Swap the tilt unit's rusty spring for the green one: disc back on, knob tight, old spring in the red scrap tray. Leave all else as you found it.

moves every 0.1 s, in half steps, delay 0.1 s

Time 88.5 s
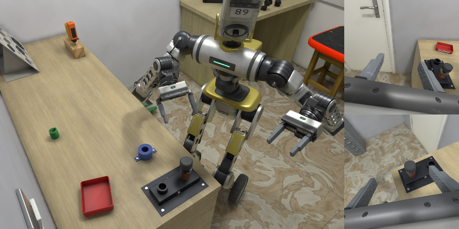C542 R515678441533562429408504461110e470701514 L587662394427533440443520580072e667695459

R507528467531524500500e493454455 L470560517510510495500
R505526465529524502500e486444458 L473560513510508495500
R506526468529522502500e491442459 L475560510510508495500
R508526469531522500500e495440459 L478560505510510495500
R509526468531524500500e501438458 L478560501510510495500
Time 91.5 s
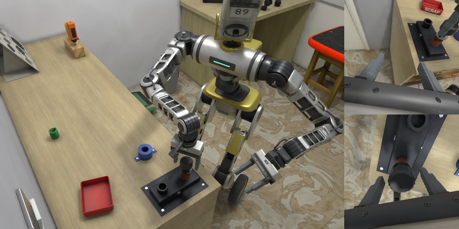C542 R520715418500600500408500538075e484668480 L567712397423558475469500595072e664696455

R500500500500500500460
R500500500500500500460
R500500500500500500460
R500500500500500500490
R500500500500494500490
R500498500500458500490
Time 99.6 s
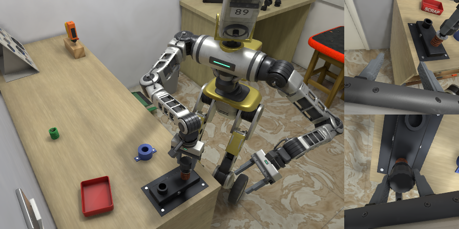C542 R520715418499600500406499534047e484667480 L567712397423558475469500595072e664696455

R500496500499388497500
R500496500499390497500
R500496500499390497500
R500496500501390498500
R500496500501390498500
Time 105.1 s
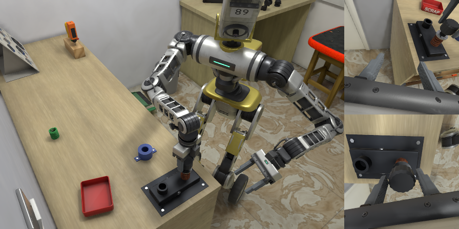C542 R519714417500600500567500574059e486672481 L567712397423558475469500595072e664696455

hold
R500500500500500500460
R500500500500500500460
R500500500500500500460
R498500499500500500490
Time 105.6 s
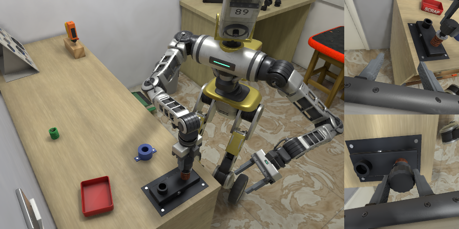C542 R520714418500600500570500571047e486672481 L567712397423558475469500595072e664696455

R498500499500492500490
R498500499500454500490e500500500
R500498500500412500500
R500498500500392500500
R500498500500388500500
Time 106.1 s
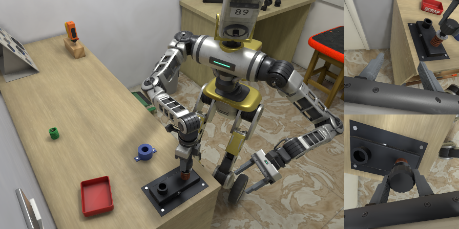C542 R520714418500600500533500594047e486672480 L567712397423558475469500595072e664696455

R500496500500390500500
R500496500498390499500
R500496500498390499500
R500496500498390499500
R500496500498388499500
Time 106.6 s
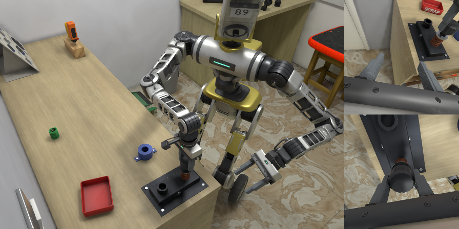C542 R520714418500600500443499582047e484668480 L567712397423558475469500595072e664696455

R500496500498388499500
R500496500499390497500
R500496500499390497500
R500496500499390497500
R500496500499390497500
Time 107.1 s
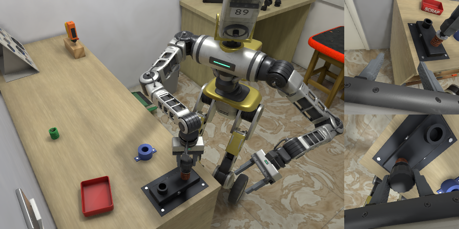C542 R520714418499600500402499482047e484665480 L567712397423558475469500595072e664696455

R500496500499388497500
R500496500501388498500
R500496500501390498500e499498502
R500496500501390498500
R500496500501390498500
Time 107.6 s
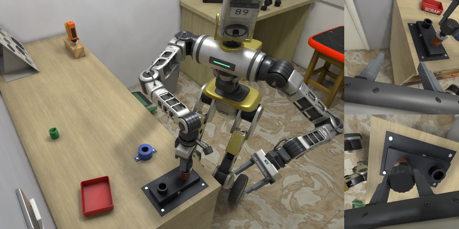C542 R520714418499600500466499406047e483663480 L567712397423558475469500595072e664696455

R500496500501390498500
R498496499501388498500
R498496499501388498500
R498496499501390498500
R498496499501390498500
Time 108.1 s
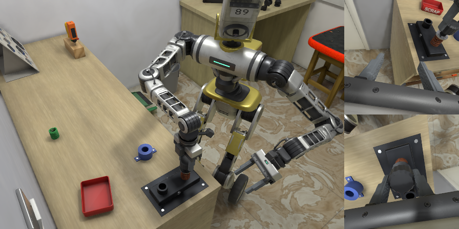C542 R520714418500600499565500424047e483661480 L567712397423558475469500595072e664696455

R498496499501390498500
R498496499500390500500
R500496500500390500500
R500496500500396500500
R500496500500436500500
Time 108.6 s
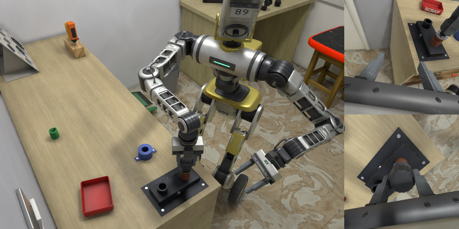C542 R520714418500600500599500516047e482660480 L567712397423558475469500595072e664696455

R500496500500478500500
R500496500500496500500
hold
R500496500500500500513
hold
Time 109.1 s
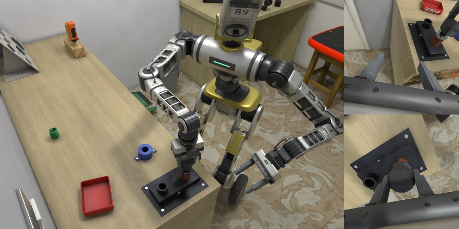C542 R519714418500600500594500535047e482659480 L567712397423558475469500595072e664696455

R500498500
hold
R500502500502508501500
R500502500502546501500
R500500500500588500500
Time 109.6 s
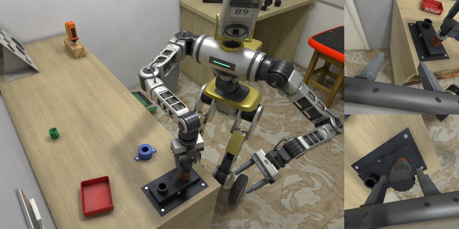C542 R519714417500600500596500528060e483659480 L567712397423558475469500595072e664696455

R500500500500606500500e498510503
R500500500500610500500
R500502500500610500500
R500500500500610500500
R500500500500612500500
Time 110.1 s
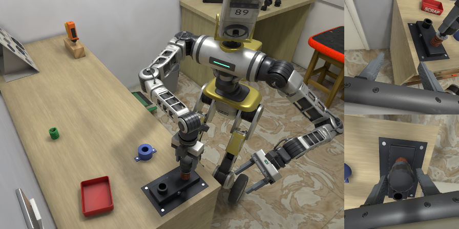C542 R519714417500600500576500435060e483660480 L567712397423558475469500595072e664696455

R500500500500612500500
R502500501500610500500
R500500500500610500500e502512501
R500500500500610500500
R500502500501610498500
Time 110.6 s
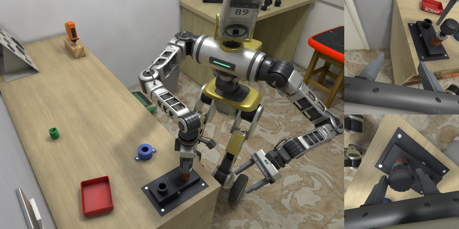C542 R519714417500600500492500400060e483662480 L567712397423558475469500595072e664696455

R500500500500610500500
R500500500502612501500
R500500500500612500500
R500502500500610500500
R499500502500610500500
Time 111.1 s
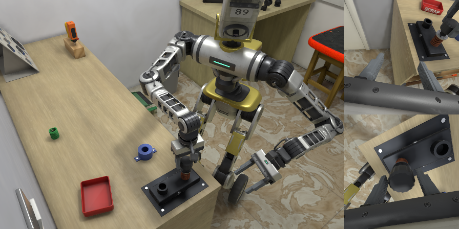C542 R519714417500600500406500467060e483664480 L567712397423558475469500595072e664696455

R500500500502610501500
R500500500502610501500e503512502
R500500500500610500500
R500500500500610500500
R500500500500612500500
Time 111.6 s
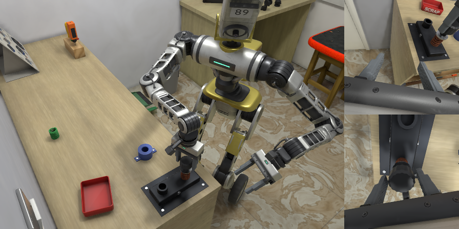C542 R519714418500600500424500565060e484667480 L567712397423558475469500595072e664696455

R500500500500612500500
R500500500502610501500e509518501
R500502500502610501500
R500502500500610500500
R500500500500610500500
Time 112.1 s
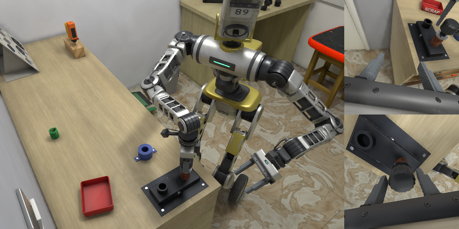C542 R519714417500600500518500598060e485670480 L567712397423558475469500595072e664696455

R500500500500604500500
R500500500500564500500
R500500500500522500500
hold
R500500500500500500460
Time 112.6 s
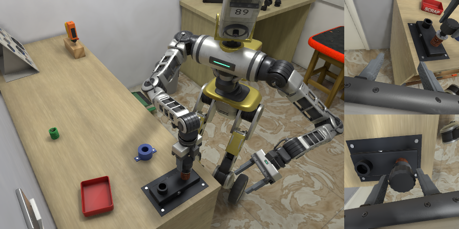C542 R519714417500600500571500571060e486672481 L567712397423558475469500595072e664696455

R500500500500500500460
R500500500500500500460
R498500499500500500490
R498500499500492500490
R498500499500452500490
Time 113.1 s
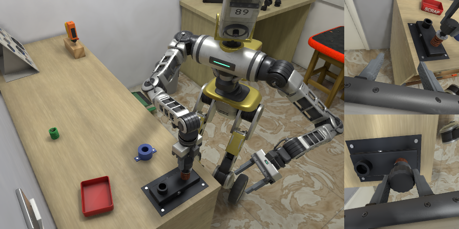C542 R520714418500600500570500571046e486672481 L567712397423558475469500595072e664696455

R500498500500412500500
R500498500500394500500
R500498500500390500500
R500498500500388500500
R500496500500388500500
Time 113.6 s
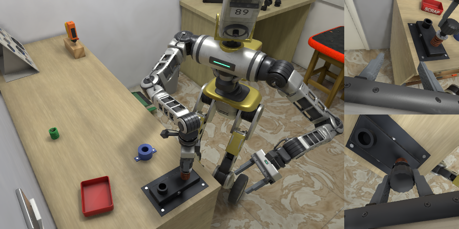C542 R520714418500600500492500600046e485669480 L567712397423558475469500595072e664696455

R500496500498390499500
R500496500498390499500
R500496500498390499500
R500496500498390499500
R500496500498388499500
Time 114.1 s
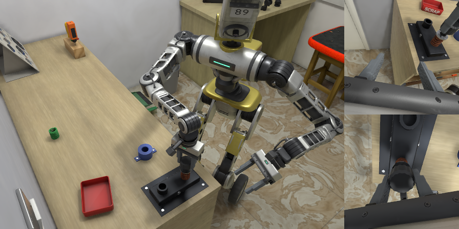C542 R520714418499600500410499543046e484666480 L567712397423558475469500595072e664696455

R500496500499388497500
R500496500499390497500
R500496500499390497500
R500496500499390497500
R500496500499390497500e497498501
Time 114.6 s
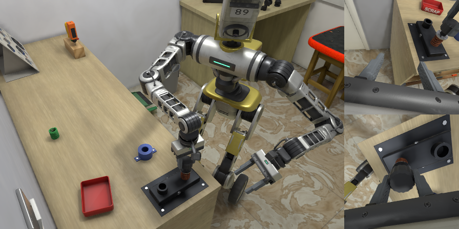C542 R520714418499600500417499444046e483663480 L567712397423558475469500595072e664696455

R500496500501388498500
R500496500501388498500
R500496500501390498500
R500496500501390498500
R500496500501390498500
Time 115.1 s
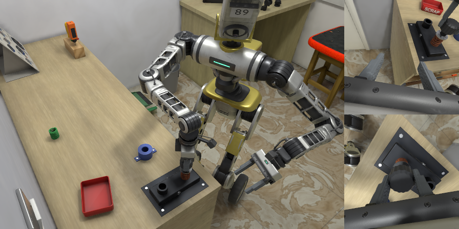C542 R520714418499600500507500400046e483662480 L567712397423558475469500595072e664696455

R498496499501388498500
R498496499501388498500
R498496499501390498500
R500496500501390498500
R500496500501390498500
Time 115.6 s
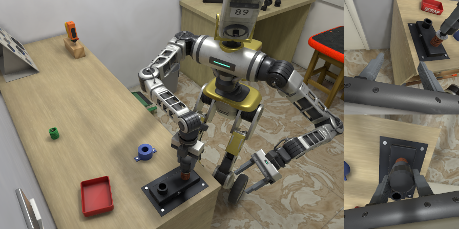C542 R520714418500600499590500456046e482660480 L567712397423558475469500595072e664696455

R500496500500390500500
R500496500500396500500
R500496500500436500500
R500496500500478500500
hold
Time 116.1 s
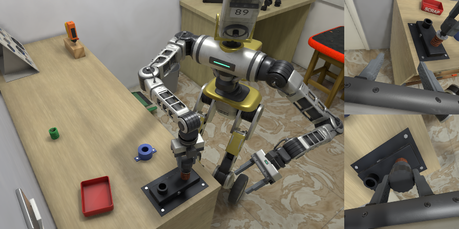C542 R519714418500600500594500534046e482659480 L567712397423558475469500595072e664696455

hold
R500496500500500500513
hold
R500500500
hold
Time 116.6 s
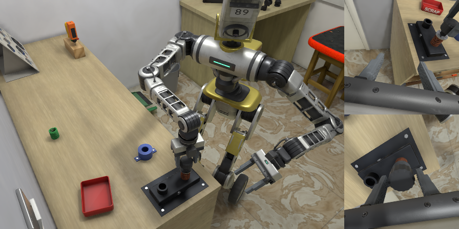C542 R519713418500600499594500535059e482659480 L567712397423558475469500595072e664696455

R500502500502508501500
R500502500502546501500
R500500500500588500500
R500500500500606500500e498510503
R500500500500610500500
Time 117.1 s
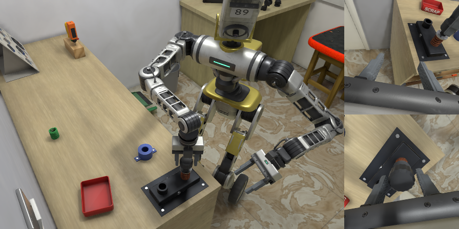C542 R519713417500600500600500491059e483659480 L567712397423558475469500595072e664696455

R500502500501610498500
R500500500500610500500
R499500502500612500500
R502500501500610500500
R500502500500610500500
